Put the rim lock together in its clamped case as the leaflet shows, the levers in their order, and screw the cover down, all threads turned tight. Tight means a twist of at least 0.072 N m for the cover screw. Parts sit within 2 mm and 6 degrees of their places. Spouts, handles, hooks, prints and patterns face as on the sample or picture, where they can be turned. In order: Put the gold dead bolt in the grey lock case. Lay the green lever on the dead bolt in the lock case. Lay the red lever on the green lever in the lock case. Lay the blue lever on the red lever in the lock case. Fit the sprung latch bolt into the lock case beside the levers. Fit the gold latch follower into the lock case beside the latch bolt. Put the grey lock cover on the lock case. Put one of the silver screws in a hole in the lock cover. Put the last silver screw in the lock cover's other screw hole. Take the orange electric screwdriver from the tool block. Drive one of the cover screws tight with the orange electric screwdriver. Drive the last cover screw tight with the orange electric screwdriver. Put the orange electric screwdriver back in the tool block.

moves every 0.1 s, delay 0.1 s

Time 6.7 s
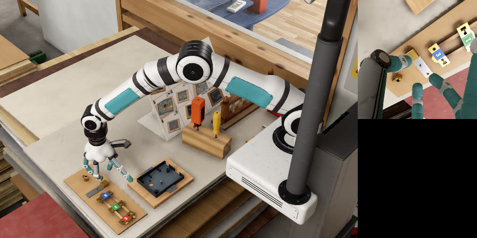C539 R427794539501600500429501430039t500473647i613463629m516522647r484522647l387463629e510671529

hold
hold
hold
hold
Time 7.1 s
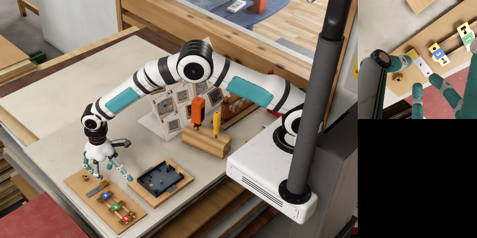C539 R428794540500600500429500430039t500473647i613463629m516522647r484522647l387463629e509671529

hold
hold
hold
R501504502
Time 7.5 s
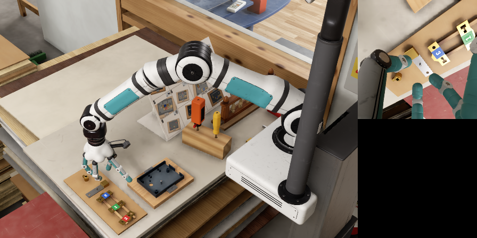C539 R427794539501600500429500430039t500473647i613463629m516522647r484522647l387463629e509671529

R501509504
R501511505500501501500
R501509505
R502505503
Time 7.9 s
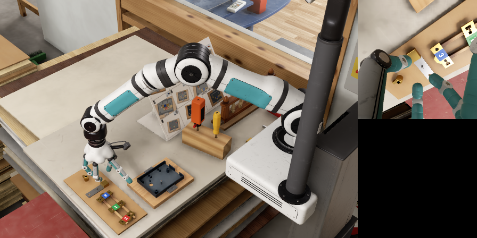C539 R427798541500600500429500430039t500473647i613463629m516522647r484522647l387463629e508673530

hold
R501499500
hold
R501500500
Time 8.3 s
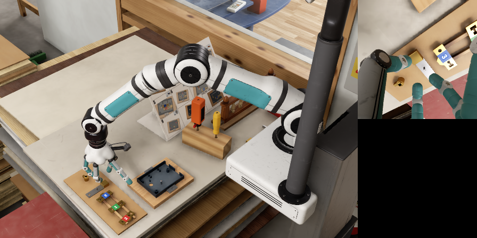C539 R427799542500600500428500430039t500473647i613463629m516522647r484522647l387463629e508674530

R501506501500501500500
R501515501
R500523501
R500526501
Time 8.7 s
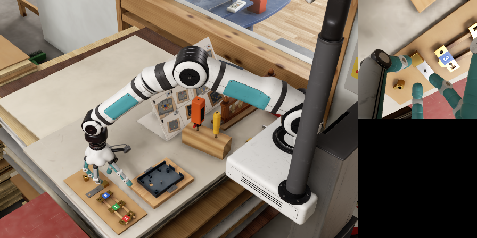C539 R426804542500600500428500431039t500473647i613463629m516522647r484522647l387463629e506679531

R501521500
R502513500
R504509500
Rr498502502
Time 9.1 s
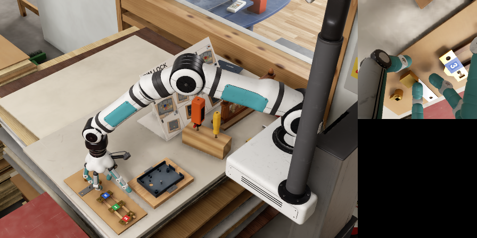C539 R425810542499600500428499431037t500473647i613463629m516522647r486520645l387463629e505683531

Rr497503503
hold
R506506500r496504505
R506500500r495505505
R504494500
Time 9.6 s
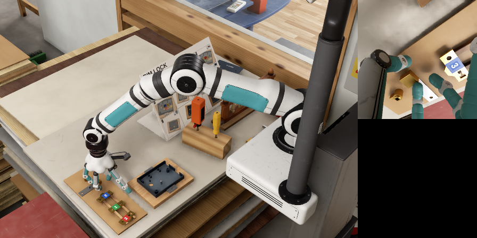C539 R425811542498600500428498431037t500473647i613463629m516522647r486520644l387463629e505683531

R498489501500499498500r495505504
R490485503500498499500r496504503
R485485505500497500500r501499499
R484488506500497500500
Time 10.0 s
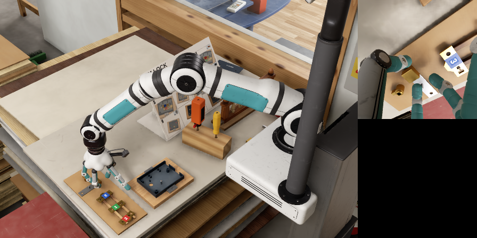C539 R423806543500600500429500429042t500473647i613463629m516522647r481525649l387463629e505684531

R490493504r503497498
R498497501500499500500
Rr501499499
hold
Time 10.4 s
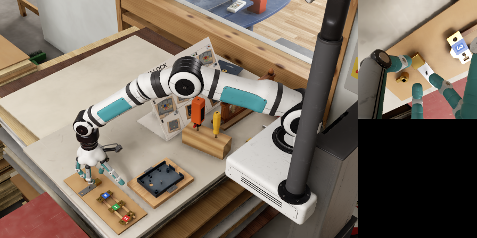C539 R419804544500600500431500428039t500473647i613463629m516522647r483523647l387463629e504686532

R501500500
R501508500
R502517499
R502520499
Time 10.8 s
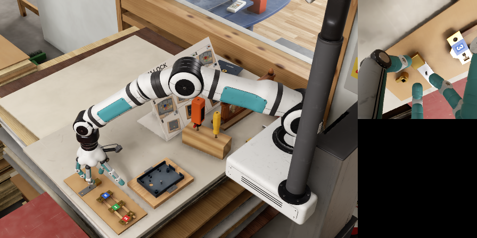C539 R419805544500600500431500428039t500473647i613463629m516522647r484522647l387463629e504687532

R501516500
R502508500
hold
hold
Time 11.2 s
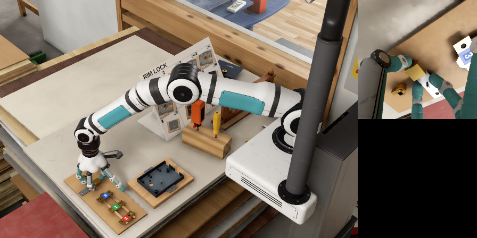C539 R419812544500600500431500428039t500473647i613463629m516522647r484522646l387463629e503692532

hold
Rm500499500
Rt500504500m498497500r502497500
Rt500505500m497496500r503496500
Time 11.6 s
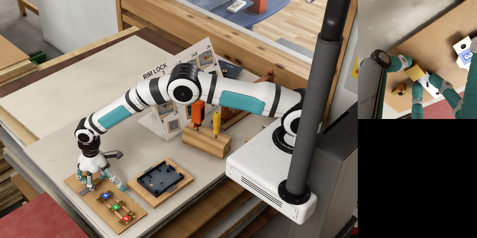C539 R419812544500600500431500428039t500473647i613463629m516522647r484522646l387463629e503692532

Rt500505500m497496500
Rm497496500r503496500
Rt500499500m497496500r503496500
Rt500499500m497496500r503496500
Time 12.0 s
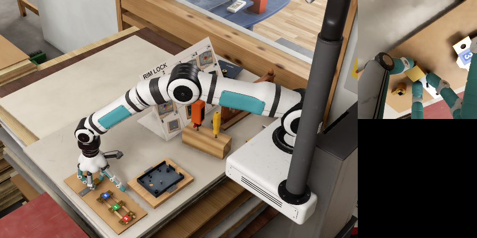C539 R419812544500600500431500428028t500477647i613463629m512518647r487518647l387463629e503692532

Rm497495500r503496500
Rm497495500r503496500
Rm497495500r503496500
Rt500502499m499499499r501499499
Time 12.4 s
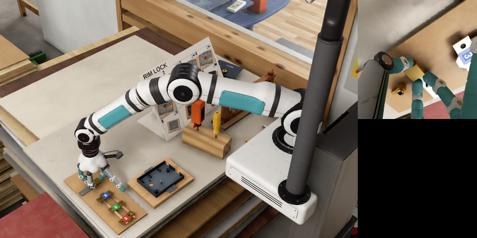C539 R419812544500600500431500428022t500475647i613463629m509513647r490513647l387463629e503692532

Rt500510496i498501501m496494496r504494496l502501501
Rt500517491i496502504m493490492r507490492l505502504
Rt500521488i494502505m490486489r509486490l506502505
R501499500i494502505m491486490l506502505
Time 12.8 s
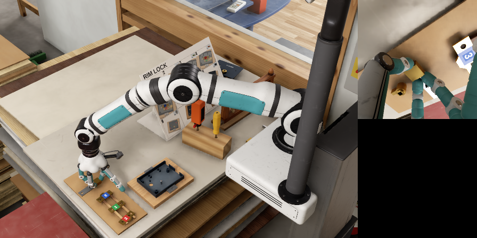C539 R419813544500600500431500428018t500478646i610464632m507512646r492512646l391465632e503692532

R501494500t500519490i494502505m493486491l506502505
R502488500i494502505m493485491r507487492l506502505
R509481501i494502504l506502504
R520478502i494502504r507486492l506502504
